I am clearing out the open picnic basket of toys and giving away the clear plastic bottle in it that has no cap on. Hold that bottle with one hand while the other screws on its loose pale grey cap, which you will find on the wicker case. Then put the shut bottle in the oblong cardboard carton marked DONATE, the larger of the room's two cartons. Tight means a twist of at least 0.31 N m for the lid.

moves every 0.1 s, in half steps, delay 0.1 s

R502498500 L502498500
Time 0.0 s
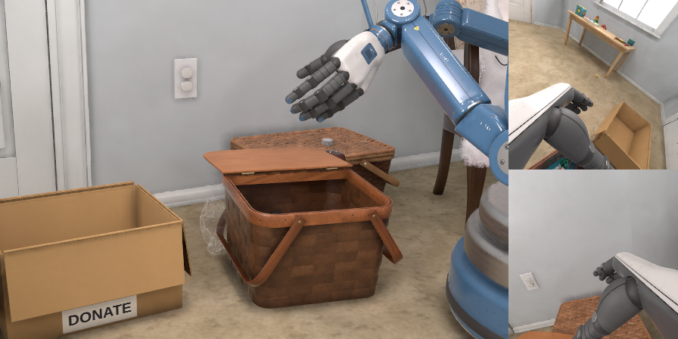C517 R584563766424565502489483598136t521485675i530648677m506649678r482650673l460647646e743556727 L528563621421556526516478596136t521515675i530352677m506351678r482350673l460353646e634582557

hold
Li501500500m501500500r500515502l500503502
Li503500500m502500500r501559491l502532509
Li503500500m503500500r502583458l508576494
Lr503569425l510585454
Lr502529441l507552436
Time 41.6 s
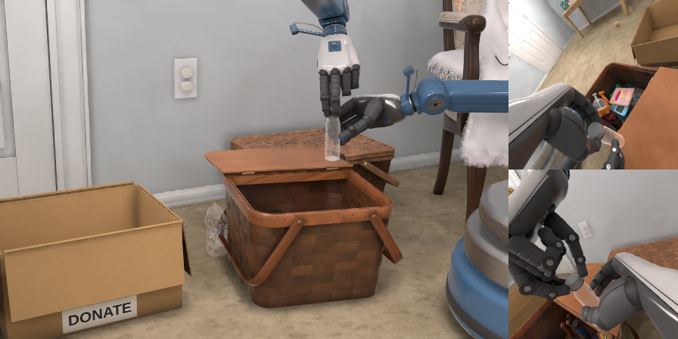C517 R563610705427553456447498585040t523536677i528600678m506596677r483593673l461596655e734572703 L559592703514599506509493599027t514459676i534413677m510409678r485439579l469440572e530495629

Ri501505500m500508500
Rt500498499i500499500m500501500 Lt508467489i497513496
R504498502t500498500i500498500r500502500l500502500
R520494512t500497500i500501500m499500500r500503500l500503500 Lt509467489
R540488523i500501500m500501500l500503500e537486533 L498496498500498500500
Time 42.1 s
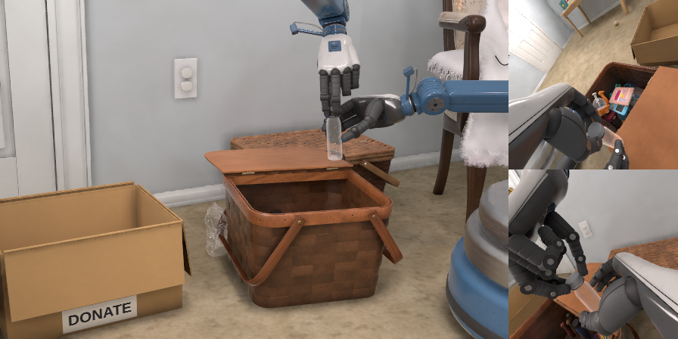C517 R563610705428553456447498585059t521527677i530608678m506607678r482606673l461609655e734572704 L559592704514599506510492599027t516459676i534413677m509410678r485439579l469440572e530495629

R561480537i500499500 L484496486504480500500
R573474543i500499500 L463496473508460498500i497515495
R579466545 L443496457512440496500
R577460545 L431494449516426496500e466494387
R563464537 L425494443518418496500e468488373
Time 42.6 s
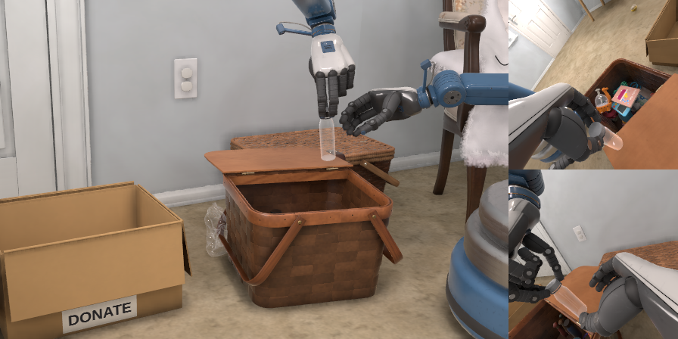C517 R578605714427553457448498585062t521525677i530608678m506608678r482609673l461612655e749568712 L552592699512598514484488598027t519460676i534412678m509411678r485439579l469440572e526495618

R547472527 L425494445518416496500t507466488e476488368
R524484514 L425494445518416496500e484488368
L427494445518418496500e492486366
L427494445520418496500e498480370
L427494447520418496500e504474376
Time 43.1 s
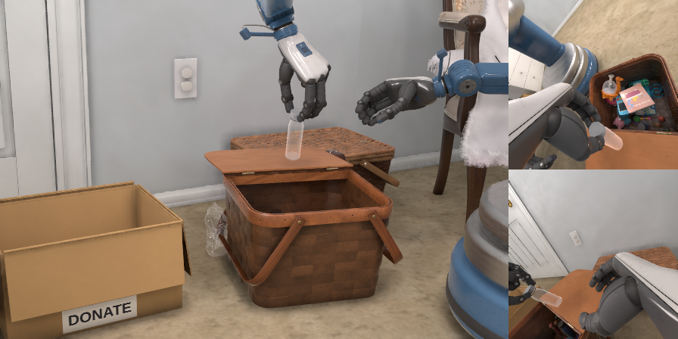C517 R588600720427553456448498585062t521525677i530608678m506608678r482609673l461612655e759562719 L532591687496595532423477559027t521460676i534412678m509411678r485439579l469440572e521491584

L427494449520418496500e510474382
R502498500 L427494449520418494500e514470390
L427494449518418494500i496517494
L425494451518418494500
L427494451518418494500
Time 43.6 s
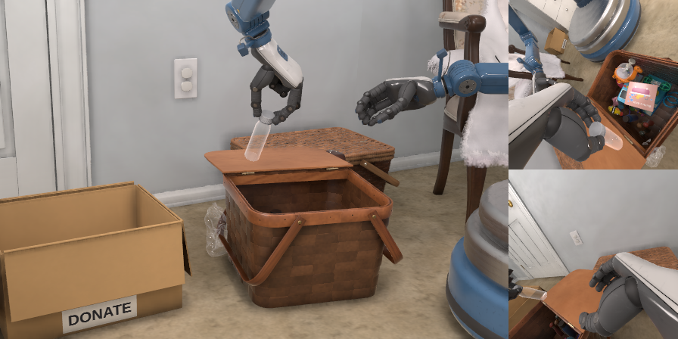C517 R588600720428553456447498585062t521525677i530608678m506608678r482609673l461612655e759562719 L512591674475590535403478488027t522460676i534411678m509411678r485439579l469440572e524484556

L427494453518418494500
L425494453518418494500
L429496455516422494500
L439496461514434494500
L453494471512448496500
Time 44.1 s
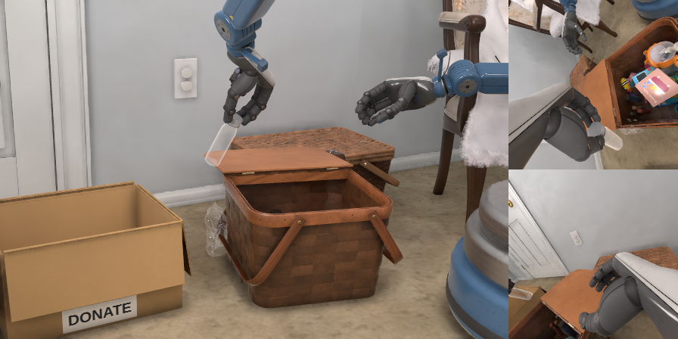C517 R588600720428553456447498585062t521525677i530608678m506608678r482609673l461612655e759562719 L493591662460589521436489424027t522460676i533411678m509412678r485439579l469440572e529476539

L460496475510456498500
L462496477508458498500
L464496479508462498500
L468494481508466498500
L470496483506466496500
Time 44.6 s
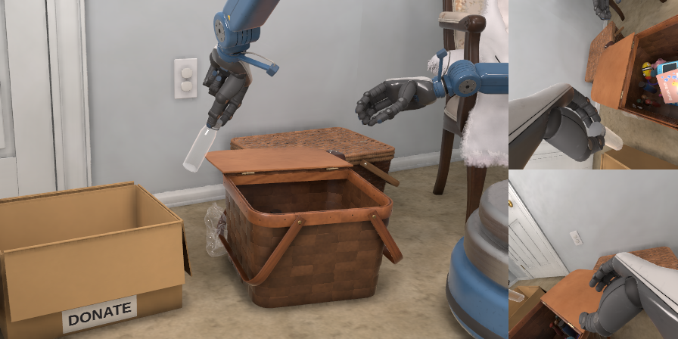C517 R588600720428553456447498585062t521525677i530608678m506608678r482609673l461612655e759562719 L481591655459590511472499404027t522460676i533411678m509412678r485439579l469440572e531473534

L470496483506466496500t503466489
L470496483506466498500
L468496481506466498500
L466496481506466496500
L464496481506466496500
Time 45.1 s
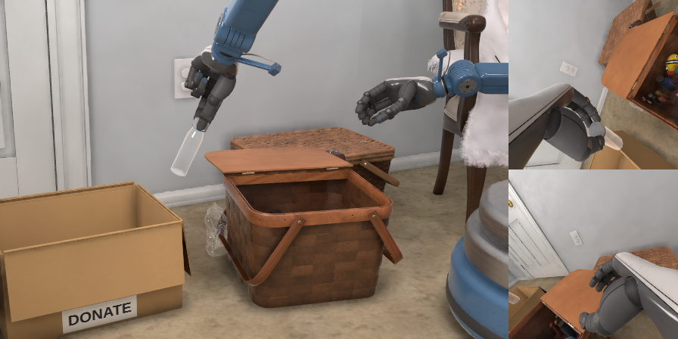C517 R588600720428553456447498585062t521525677i530608678m506608678r482609673l461612655e759562719 L474591650461592503502505400027t522460676i533411678m509412678r485439579l469440572e532472533

L464494481508464496500
L458494477510456494500
L445494469510446492500
L437496465512436490500
L429496459514428488500
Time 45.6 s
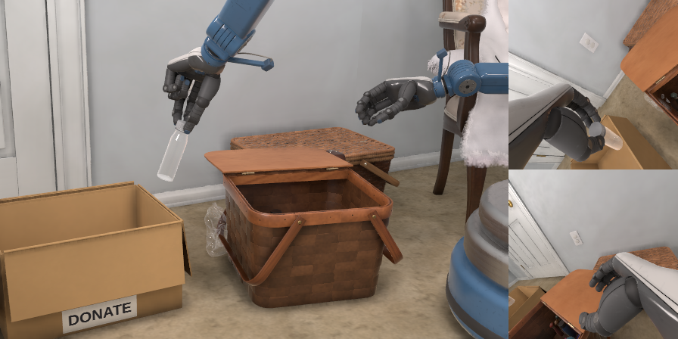C517 R588600720428553456447498585062t521525677i530608678m506608678r482609673l461612655e759562719 L463591644469595497539510408027t522460676i533411678m509412678r485439579l469440572e531473533

L423496455514422488500
L419496453514420486500
L419498453514420486500
L419496451514418486500
L425502451514422488500e481528548
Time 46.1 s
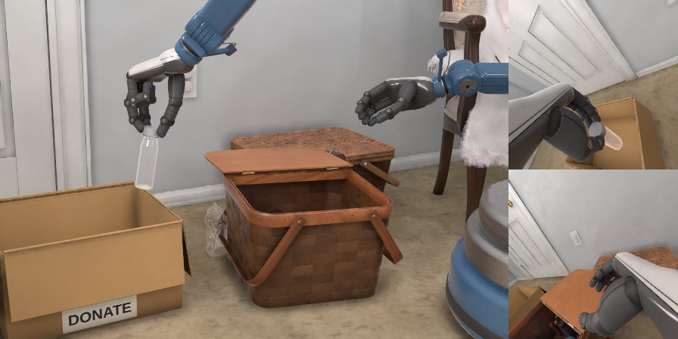C517 R588600720428553456447498585062t521525677i530608678m506608678r482609673l461612655e759562719 L444592632488599494589509455027t522460676i533411678m509412678r485439579l469440572e529476538

L435514459510432490500e483528552
L449536469506448492500
L472566483502470496500
L488590492500488500500
L498604498
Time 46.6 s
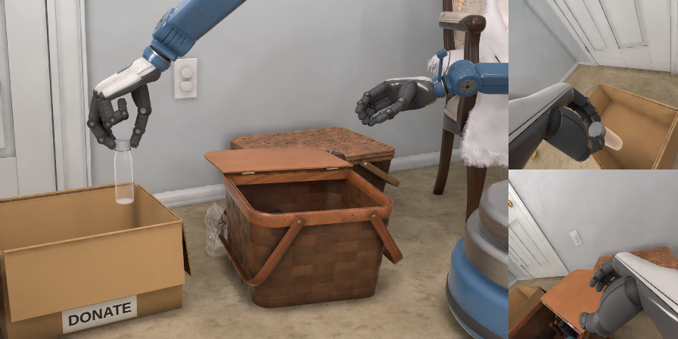C517 R588600720428553456447498585062t521525677i530608678m506608678r482609673l461612655e759562719 L430600623501600501600499507027t522460676i533411678m509412677r485439579l469440572e526483549

L500608498
L500608498498500504500
L500608500e503570566
L500608500t502466488m499518492e509574570
L500602502e513578572
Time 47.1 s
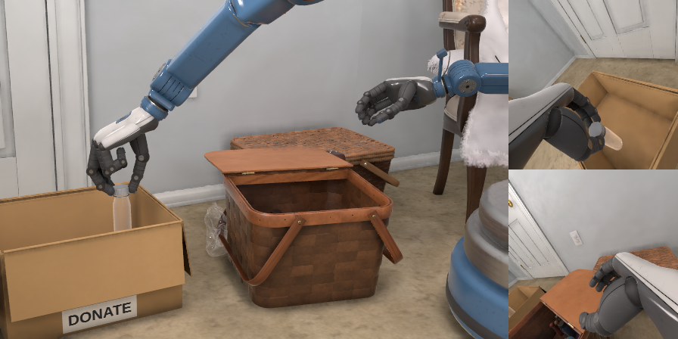C517 R588600720428553456447498585062t521525677i530608678m506608678r482609673l461612655e759562719 L429629623501600500600499508027t522460676i533411678m509412677r485439579l469440572e525499563

L502584500
L502558500
L502526498
L502506500
hold
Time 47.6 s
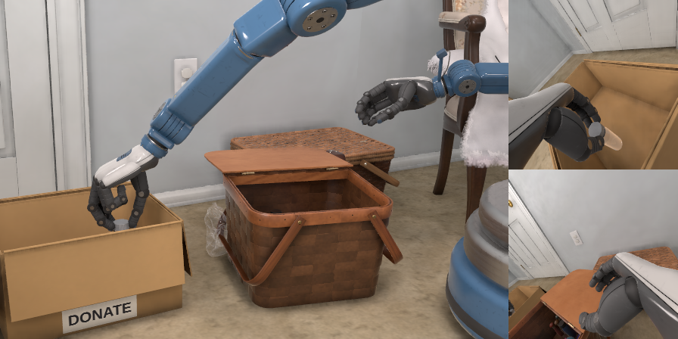C517 R588600720428553456447498585062t521525677i530608678m506608678r482609673l461612655e759562719 L429648623501600500600499508027t521460676i533411678m508412678r485439579l469440572e528512574

hold
L502496498500500502500
hold
L500504498
L502516502502500502500
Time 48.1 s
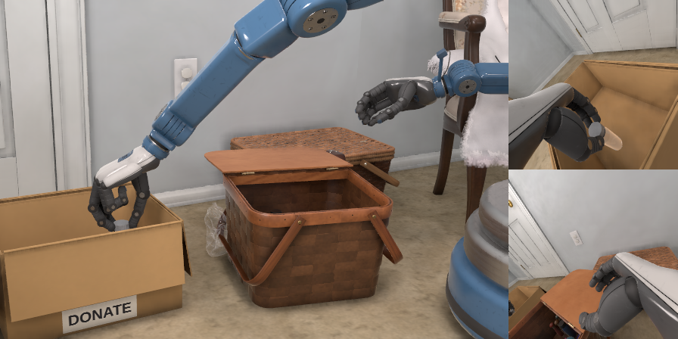C517 R588600720428553456447498585062t521525677i530608678m506608678r482609673l461612655e759562719 L429648623499600500600501508027t521460676i533411678m508412678r485439579l469440572e528512574

L502526502502500504500
L502530500502500504500
L500528500
L500524500
L500516502
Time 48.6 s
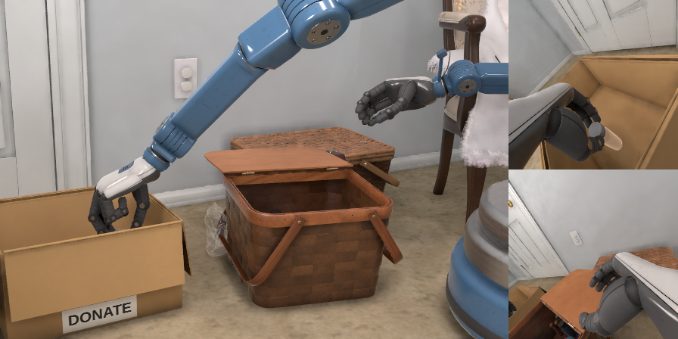C517 R588600720428553456447498585062t521525677i530608678m506608678r482609673l461612655e759562719 L429655623498600501600501508027t520460676i533411678m508412678r485439579l469440572e530519579

L502512500
L502506498
hold
L502496500500500502500
hold
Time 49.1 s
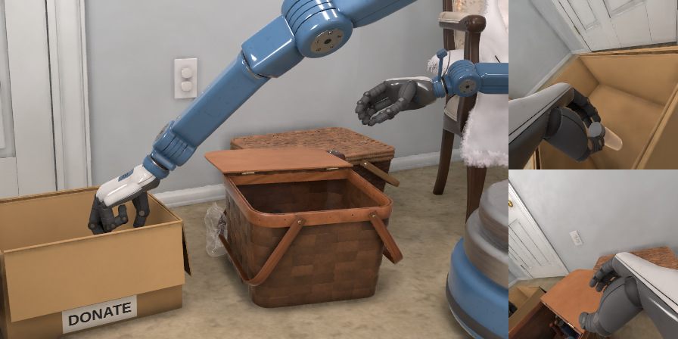C517 R588600720428553456447498585062t521525677i530608678m506608678r482609673l461612655e759562719 L429659623498600501600502508027t520460676i533411678m508412678r485439579l469440572e532523582

hold
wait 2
L504494500
hold
hold
L502494500
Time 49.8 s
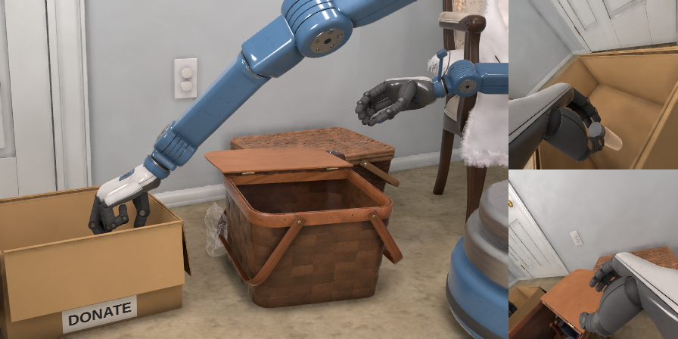C517 R588600720428553456447498585062t521525677i530608678m506608678r482609673l461612655e759562719 L429659623497600501600503508027t520460676i533411678m508412678r485439579l469440572e532523582

hold
hold
L504498500
L504502500
hold
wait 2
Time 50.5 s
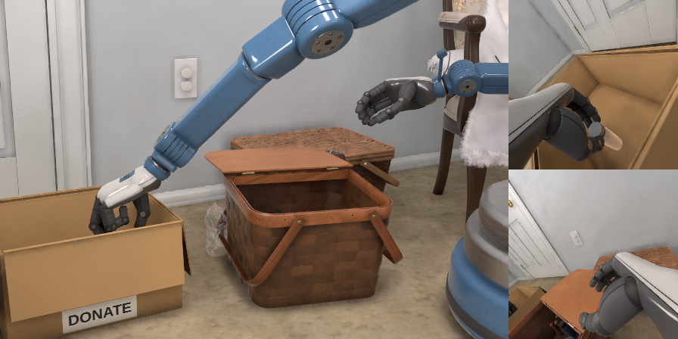C517 R588600720428553456447498585062t521525677i530608678m506608678r482609673l461612655e759562719 L429660623498600502600502508027t520460676i533411678m508412678r485439579l469440572e532523582

hold
L502498500
L502502500
L502502500
hold
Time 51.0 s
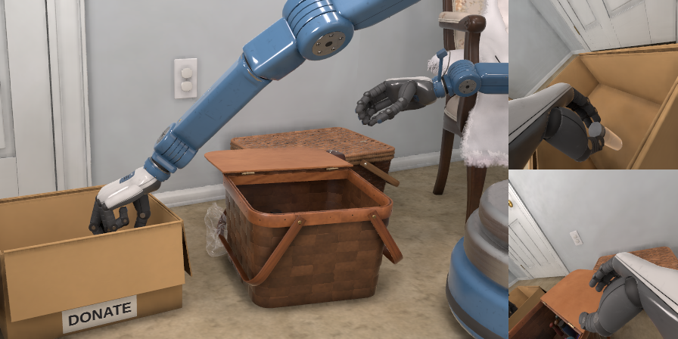C517 R588600720428553456447498585062t521525677i530608678m506608678r482609673l461612655e759562719 L429661623498600501600502508027t520460676i533412678m508412678r485439579l469440572e533524583

hold
L502500498
L502504498
hold
hold
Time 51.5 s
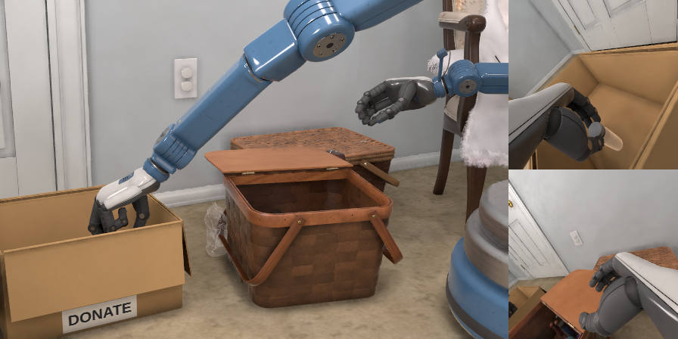C517 R588600720428553456447498585062t521525677i530608678m506608678r482609673l461612655e759562719 L429661623497600502600502509027t520460676i533412678m508412678r485439579l469440572e533525584

L504500502t503474493i498513496m500514495
L504498502t501491498i499504499m500505498
L504498500t500501500i500499500m500499500
hold
L504498500i500499500
Lt500500499i500499500m500499500
Lt500502500i500497500m500497500
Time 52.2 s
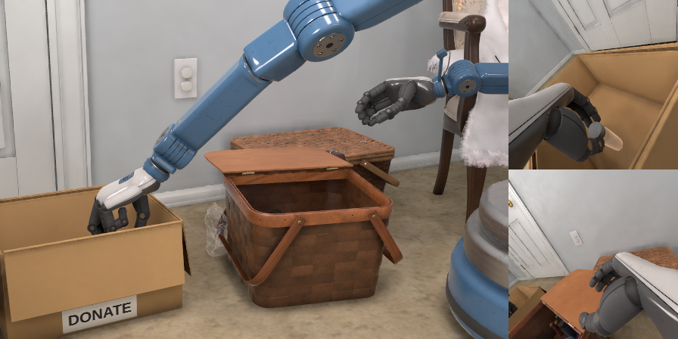C517 R588600720428553456447498585062t521525677i530608678m506608678r482609673l461612655e759562719 L429661623497600501600502508032t520462676i533410678m508410678r485439579l469440572e533525584

Lt501506500i500492500m500491500r500501502l501502503
Lt501509500i500489500m501487500r500501505l500502505
Lt501509500i500489500m501488500r501504507l501503508
Lt501505500m501494500r500502509l500501505
Lt500501500r500500505l500499504
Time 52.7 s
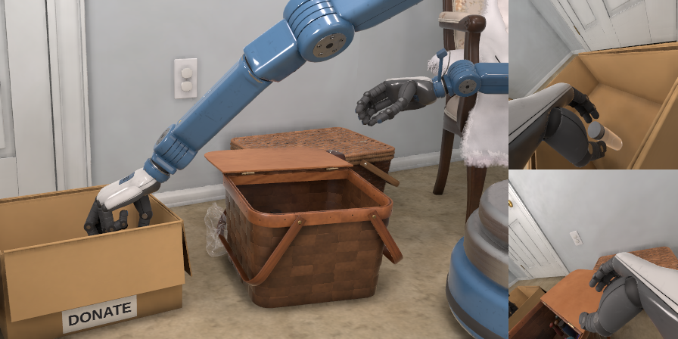C517 R588600720428553456447498585062t521525677i530608678m506608678r482609673l461612655e759562719 L429661623497600501600502508055t521472676i533397678m509395678r486443586l469443579e533525584

Lr500499505l501500502
L504490500t500501500i500498500m500499500r500500503l501500502
L504472500m500498500l501500502
L502448498r500501502l500501502
L502424498e473434450
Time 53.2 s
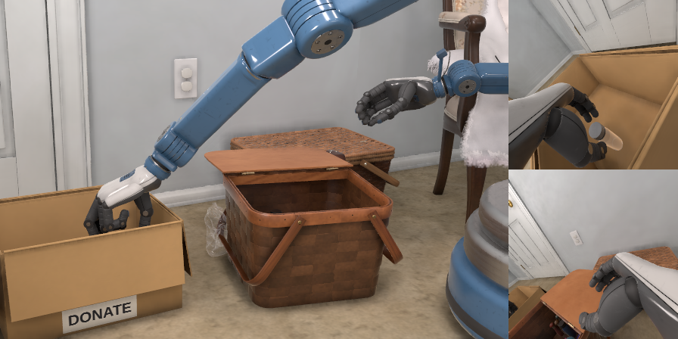C517 R588600720428553456447498585062t521525677i530608678m506608678r482609673l461612655e759562719 L429658623497600501600503509059t521473676i534394678m509393678r486443593l469443583e532523582

L506410498r500500501e473424442
L514400496502500502500l501501501e475420432
L522398494502500508500
L534394491504500518500
L544394491504502524500
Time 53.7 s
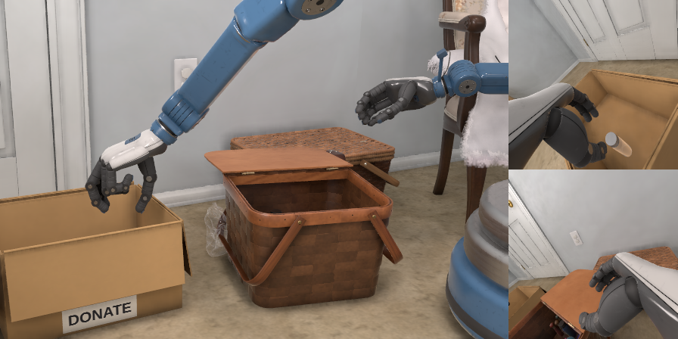C517 R588600720428553456447498585062t521525677i530608678m506608678r482609673l461612655e759562719 L431634623490600502599510509059t521474676i534393678m509393678r486443594l470445584e526503564

L550392491507502528500
L550396493507502528500
L542412493506500524500
L530436495504500516500
L516468498502502508500
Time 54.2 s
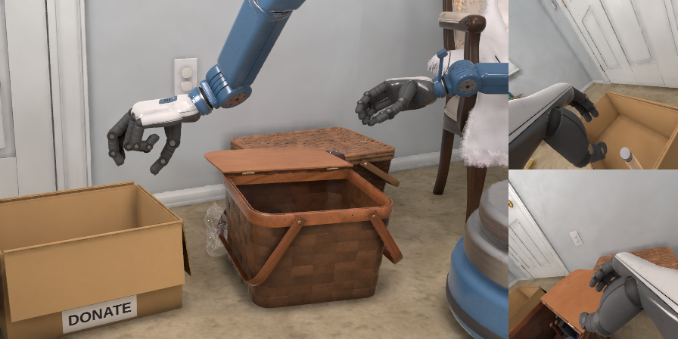C517 R588600720427553456447498585062t521525677i530608678m506608678r482609673l461612655e759562719 L441608621466594507594534510059t521474676i534393678m509393678r486443594l470445585e528487544

hold
L502498500
hold
hold
hold
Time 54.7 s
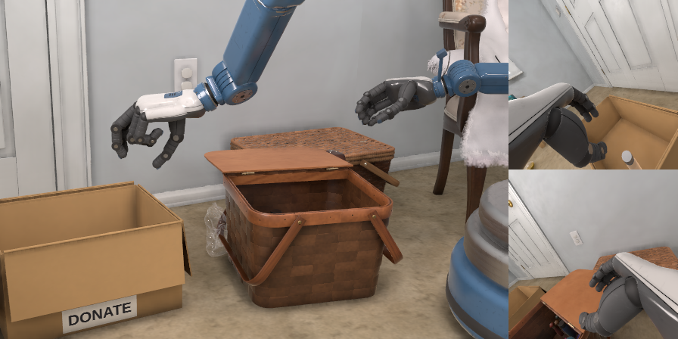C517 R588600720428553456447498585062t521525677i530608678m506608678r482609673l461612655e759562719 L442606621464593507593536509059t521474676i534393678m509393678r486443594l470445585e529485542

hold
hold
hold
hold
hold
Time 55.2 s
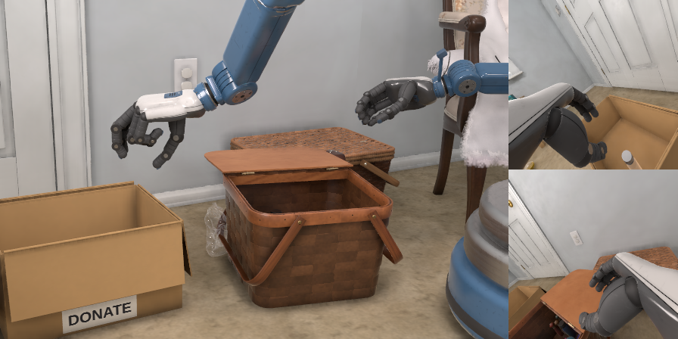C517 R588600720428553456447498585062t521525677i530608678m506608678r482609673l461612655e759562719 L442606621464593507593535509059t521474676i534393678m509393678r486443594l470445585e529485542

hold
hold
hold
hold
hold
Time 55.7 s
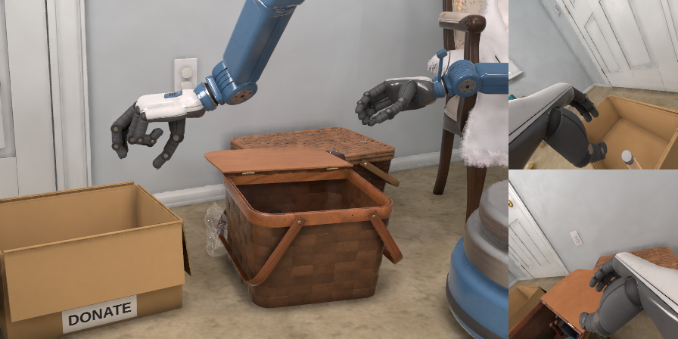C517 R588600720428553456447498585062t521525677i530608678m506608678r482609673l461612655e759562719 L442606621464593507593535509059t521474676i534393678m509393678r486443594l470445585e529485542

done
